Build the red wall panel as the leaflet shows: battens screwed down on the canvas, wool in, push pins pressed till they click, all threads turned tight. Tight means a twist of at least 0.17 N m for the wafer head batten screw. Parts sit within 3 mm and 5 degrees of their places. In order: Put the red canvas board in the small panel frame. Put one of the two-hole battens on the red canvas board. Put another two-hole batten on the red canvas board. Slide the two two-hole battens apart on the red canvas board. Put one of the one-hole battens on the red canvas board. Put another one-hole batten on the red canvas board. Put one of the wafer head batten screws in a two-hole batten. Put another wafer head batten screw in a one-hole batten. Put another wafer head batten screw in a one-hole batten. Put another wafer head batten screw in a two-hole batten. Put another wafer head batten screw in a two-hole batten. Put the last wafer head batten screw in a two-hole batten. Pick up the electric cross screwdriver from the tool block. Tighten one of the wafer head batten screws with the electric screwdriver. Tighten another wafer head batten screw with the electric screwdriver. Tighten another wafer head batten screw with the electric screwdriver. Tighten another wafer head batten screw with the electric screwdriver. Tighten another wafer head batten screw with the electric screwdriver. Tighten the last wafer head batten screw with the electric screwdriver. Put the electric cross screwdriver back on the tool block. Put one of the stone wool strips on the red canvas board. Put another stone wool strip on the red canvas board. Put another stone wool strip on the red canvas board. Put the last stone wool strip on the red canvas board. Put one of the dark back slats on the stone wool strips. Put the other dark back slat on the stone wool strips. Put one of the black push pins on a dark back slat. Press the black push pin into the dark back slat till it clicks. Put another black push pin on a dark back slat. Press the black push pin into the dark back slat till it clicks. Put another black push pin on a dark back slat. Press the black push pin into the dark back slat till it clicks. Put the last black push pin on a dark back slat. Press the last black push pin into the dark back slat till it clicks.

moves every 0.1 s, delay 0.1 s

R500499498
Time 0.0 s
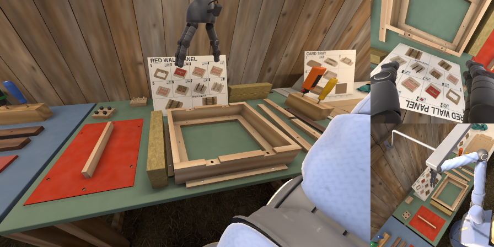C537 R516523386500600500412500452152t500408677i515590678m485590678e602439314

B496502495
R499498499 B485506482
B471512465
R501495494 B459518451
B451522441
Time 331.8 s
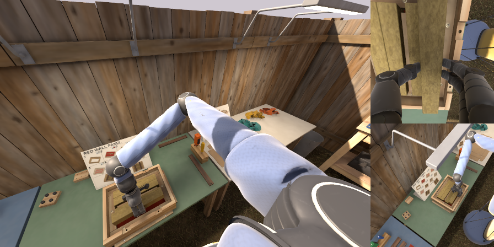C537 R435704319500600501547500412043t500465677i515529678m485530678e506575387

R501511497
R500510498
R499510499
R499508500
R499506500
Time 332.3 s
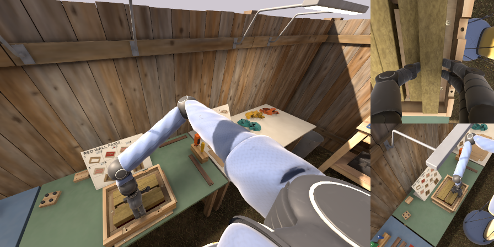C537 R435710319500600500546500411043t500465677i515529678m485530678e506580386

R499504499
R499502499
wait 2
R500499499t500509498i500493498m500493498
Rt500503499i500498499m500497499
Rt500499500i500501500m500501500
Rt500498500i500502500m500502500
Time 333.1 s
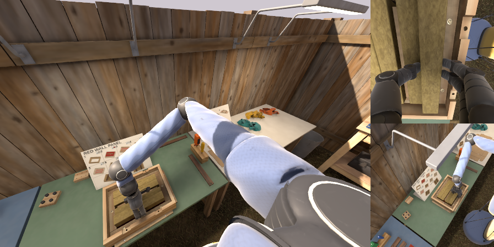C537 R435711319500600500546500411045t500464677i515530678m485531678e506581386

Rt500497500i500503500m500503500
Rt500496500i500504500m500504500
Rt500493500i500509500m500508500
Rt500496500
Rt500499500i500505500m500504500
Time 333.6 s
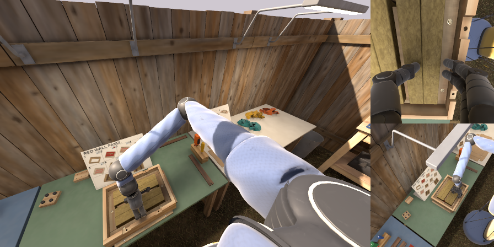C537 R435711319500600500546500411059t500457676i515538678m485539678e506581386

hold
hold
Rt500501500
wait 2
R500492498
R500486498
R499483499e500486502
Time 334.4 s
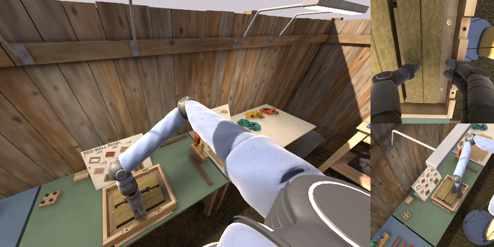C537 R435708319500600500546500411059t500458677i515540678m485540678e506579386

R499484499
R499488499
R500493499
hold
hold
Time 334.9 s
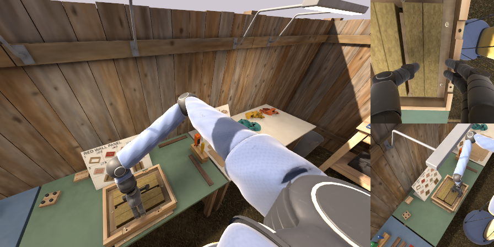C537 R435704319500600500546500411059t500458677i515540678m485540678e506575387

R499499498
hold
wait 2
Rt500498501i500503501m500503501
Rt500485504i500515503m500515503
Rt500472504i500527503m500530503
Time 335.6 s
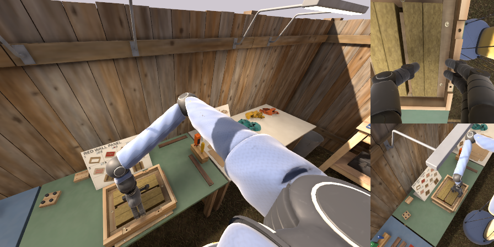C537 R435704319500600500546500411068t500454678i515544680m485544680e505575387

Rt500460501i500541500m500542500
Rt500464497i500537497m500531498
Rt500479496m500521496
Rt500491496
hold
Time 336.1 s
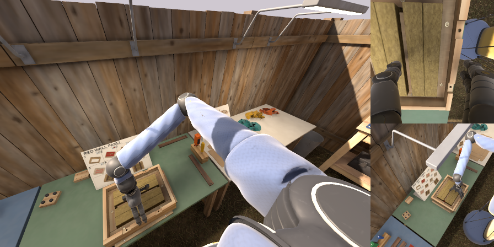C537 R435704319500600500546500411152t500410678i515589679m485587679e505575387

Rt500498499m500502499
R503499502500499500500t500508500i500492500m500493500
R509499506500496500500t500513501i500488500m500489500
R517500513500492500500t500512500m500489500
R526500520500488500500t500509499i500491499m500490499
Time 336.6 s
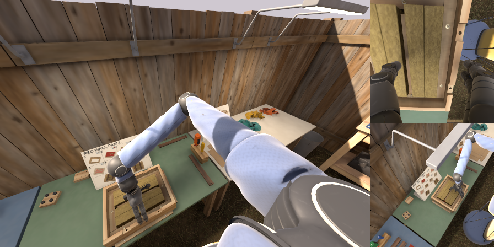C537 R437704321500600500549500413139t500419677i515580679m485580679e510574389

R533501527500484500500t500506499i500490499m500490499
R538501531500482500500t500505500i500489500m500489500e550488513
R541501533500481500500t500506500i500489500m500488500e553487511
R543501535500479500500t500507500i500488500m500488500e557487509
R543500535500479500500t500508500i500489500m500489500e559487507
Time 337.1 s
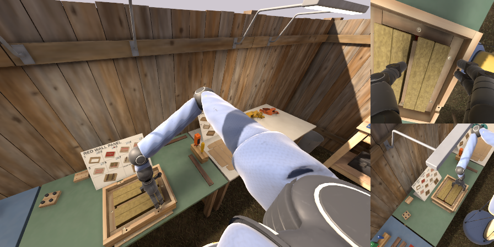C537 R456705337500600500574501433113t500429677i515565678m485564678e535568394

R544501535500479499500t500508500i500488500m500488500e557489504
R544501536500479499500t500508500i500488500m500488500e558489502
R543501535500479500500t500509500i500488496m500488495e557488499
R544501535500479500500t500509500i500488491m500488489e556487497
R544500536501479500500t500509500i500487484m500487483e556490494
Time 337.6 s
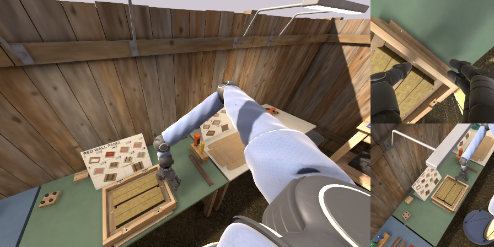C537 R479706356500600500594500466081t500442677i515546676m485545675e564561395

R544501535501479500500t500509499i500490486m500493490e563506489
R543500535500479500500t500511492i500497493m500497493e562506487
R544501535500479499500t500512487i500499497m500499497e555501487
R544500537501479500500t500512484e556504483
R544501535501479500500t500511496i500495498m500496499e551505482
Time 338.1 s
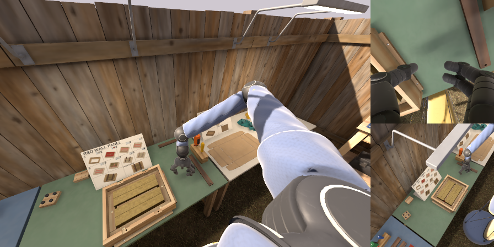C537 R501707376500600500600500504052t500459667i515534661m485534660e594562388

R543501534501479499500t500499502i500499499m500499500e542500484
R539500532501480499500t500500499m500501500e533497486
R536500529500483500500t500502497i500498499m500498499
R532502525500485500500t500509496i500493498m500493498e528505486
R526503521501487500500t500500497i500501501m500501500e524511487
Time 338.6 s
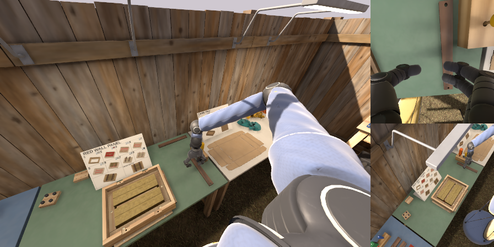C537 R522708394499600500592501539043t500466661i515531659m485532659e613561381

R518506514501491500500
R511508508501495500500
R505508504501497499500
R501507501i500501500
R499504499500500500500
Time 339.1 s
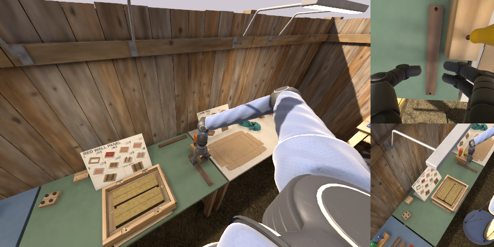C537 R529713400500600500586500550046t500465659i515533660m485533660e616565379

hold
hold
R500498499
hold
hold
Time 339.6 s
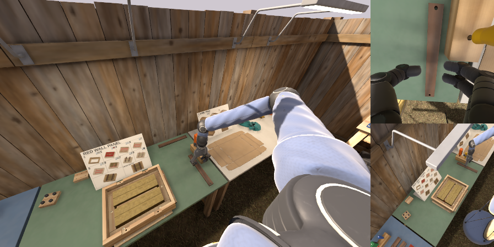C537 R529713400500600500587500550046t500465659i515533660m485533660e616565379

hold
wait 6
R503502492
R506508486
R507519485
R506528487
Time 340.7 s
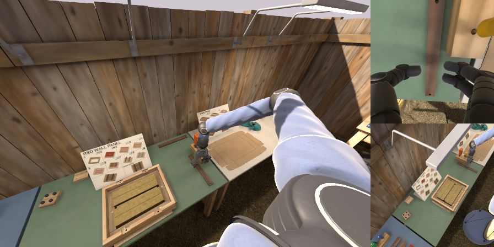C537 R531718396500600500587500550046t500465659i515533660m485533660e617567378

R504532492
R502530496e489514504
R500523498e490510504
R499515499e493510502
R500509499
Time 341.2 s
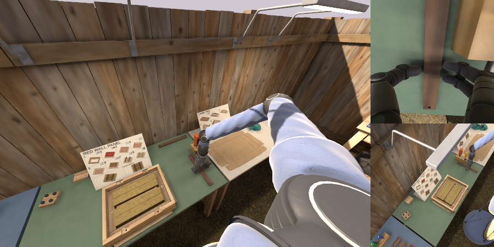C537 R533732394500600500587500550046t500465659i515533660m485533660e613574379

R500505499
R500502499
hold
Rm500500501
Ri500501501
Rt500503500i500497501m500497501
Rt500504500i500496501m500496501
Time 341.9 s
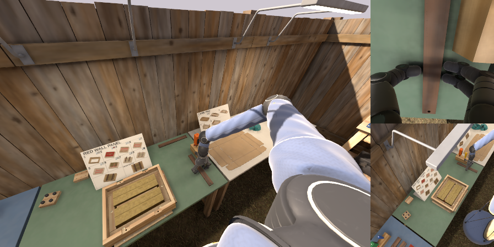C537 R533733395500600500587500550046t500465658i515533660m485533659e613574380

Ri500495500
Rt500505500i500495500m500495500
Rt500505500i500495500
Rt500499500i500500501m500496500
R500501498t500501499i500499500m500499500
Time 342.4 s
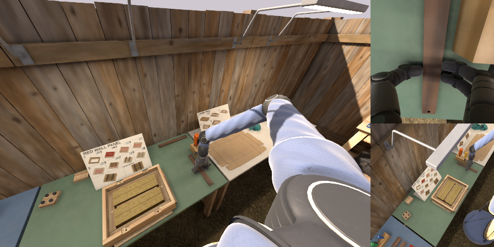C537 R532733395500600500587500550037t500469659i515528660m485528660e613574380

Rt500507497i500494498m500495498
Rt500513495i500490497m500491497
Rt500514494i500489496m500490496
Ri500488497m500489497
Rt500513495i500488496
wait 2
R500492498
R499481497
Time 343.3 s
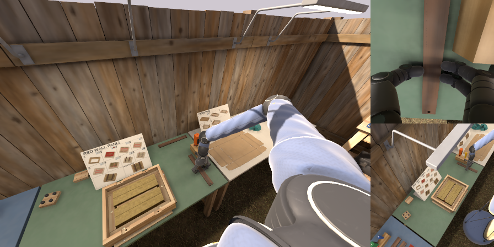C537 R533733395500600500587500550034t500471658i515527659m485527659e613574379

R494467495
R486459491t500515493i500488496m500489496
R468465482
R451478472e465498517
R440486467500500499500e451503522
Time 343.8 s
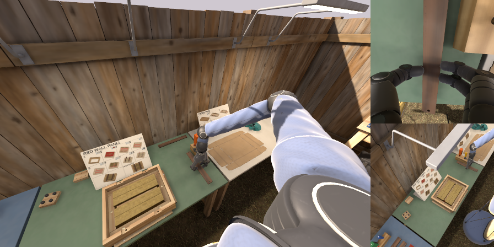C537 R523718389499600500587501550032t500471659i515525659m485525659e609569382

R439488467e449504521
R441489465e447504519
R442488465
R441487465
R441487466
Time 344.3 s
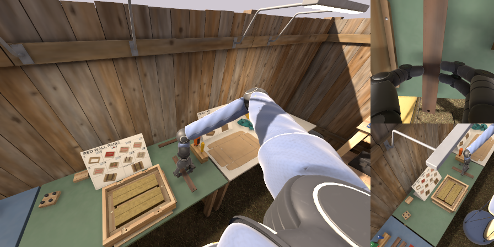C537 R493712372500600501587500550032t500471660i515525659m485525659e580571392

R441488466e440503510
R441488466e438503507
R443488467500501500500e439502504
R446489468e442503501
R451490472t500516491i500490496e449502499
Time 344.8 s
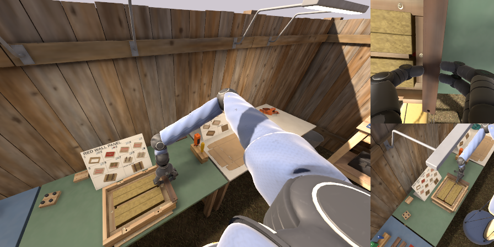C537 R460706353500600501587500549032t500471660i515525659m485525659e547572395

R461492476
R471494482
R479496487
R488501492500500501500
R495504496
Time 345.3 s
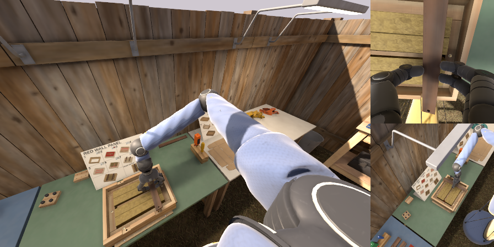C537 R446704345500600500587500549032t500471659i515525659m485525659e531574393

R499503499
hold
hold
hold
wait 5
Ri500490497m500490497
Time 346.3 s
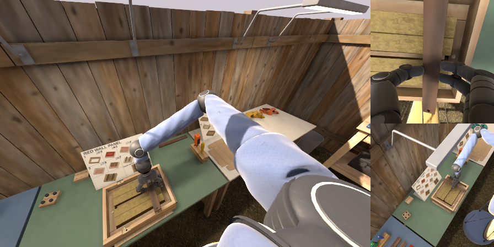C537 R446705345499600500587500549032t500471659i515525659m485525659e531575393

hold
hold
R500505498500500501500
R500511499500500502500
R500514499500500502500
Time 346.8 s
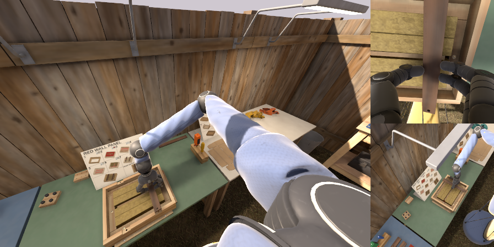C537 R446708345498600500587502549032t500471659i515526660m485526660e532577393

R500512499
R499509498499500502500
R498506498499500503500
R499504498498500505500
R501503499497500506500
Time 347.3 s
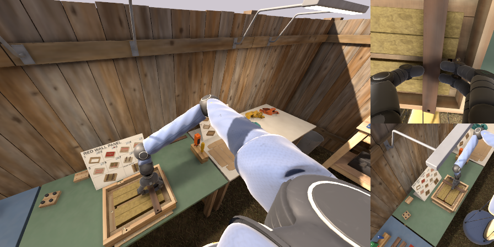C537 R446713345494600498587506549032t500471659i515526660m485526660e537581393

R501501500497500506500
R501500500497500505500
R500500499498500504500
R500500498
R500500498
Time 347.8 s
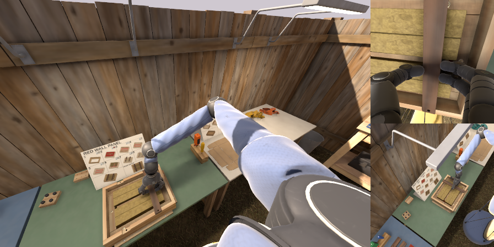C537 R446714345486599494586515548032t500471659i515526660m485526660e545583393

R500499498500500501500
R500499499
hold
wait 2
Rt500509495i500495498m500495498
Rt500499500i500499500m500499500
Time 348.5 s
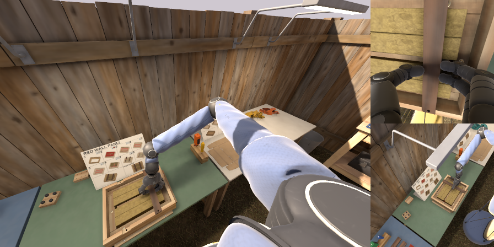C537 R446714345485599494586516548032t500471659i515526660m485526660e547584393

Rt500498500i500501500m500501500
Rt500497500i500503500m500503500
Rt500496500i500505500m500505500
Rt500495500i500506500m500506500
Rt500497499
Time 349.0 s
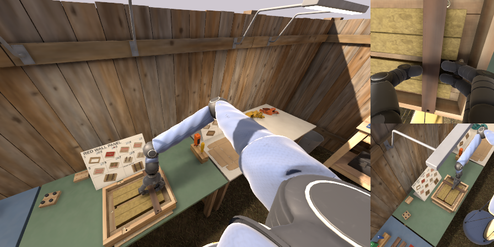C537 R446714345485599494586516548043t500465660i515531660m485531660e547584393

Rt500499499
Rt500501499
Rt500501500
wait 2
R500489499
R500481502500501500500
R503482519499507499500e512485503
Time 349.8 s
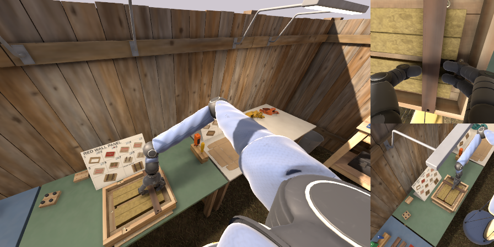C537 R446712345485599494586516548044t500466659i515532660m485532660e548581393

R508489538499513498500e519488502
R512494555499519498500e525490501
R515498562499522497500
R515499565500522497500
R514498566500522498500
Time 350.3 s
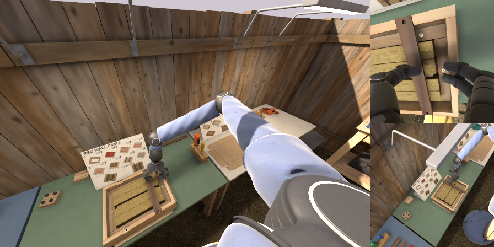C537 R452708373488599496598513517044t500466659i515532660m485532660e558577394

R513498565500523498500
R514498564500522497500
R515498565500522497500e505497500
R514498565500522498500e502499500
R514498566500523498500e495500501
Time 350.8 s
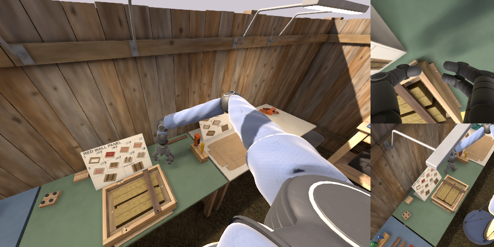C537 R459708405491600498598509480044t500466659i515532660m485532660e563575394

R514498566500523497500e492501500
R515498566501522497500
R514498564501522497500
R513498564501522497500
R514497564500522497500
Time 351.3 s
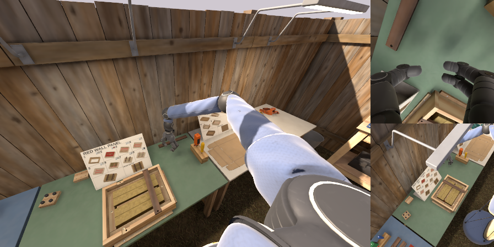C537 R466708440495600500581504442044t500466659i515532660m485532660e556576394

R513498563501522497500
R513500559501520497500e452509497
R510506548501517498500e449512495
R507512536501513498500
R504518519502507498500
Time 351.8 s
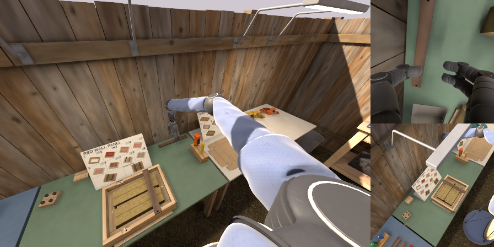C537 R473711472499600498554499416044t500466659i515532660m485532660e534582392

R501518507
R501514500502500499500
R500508498
R500502497
R499500497
